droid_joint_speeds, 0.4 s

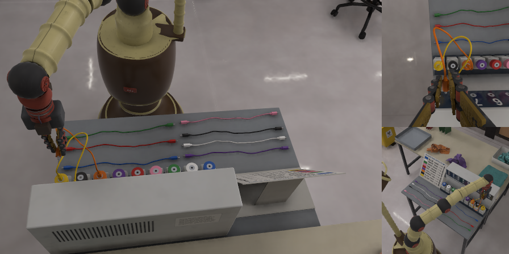R joints 6 22 46 23 0 88 -21, 758 -73 1022, 1 0 -100, -26 97 0, 14. Torso joints 88. Base. Camera 1243 291 1904, -57 1 -82, -10 99 8

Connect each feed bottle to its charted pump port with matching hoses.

[0.04, 0.54, -0.25, -0.19, 0.01, -0.12, -0.04, 1.00, 0.000, 0.000, 0.000, 0.000]
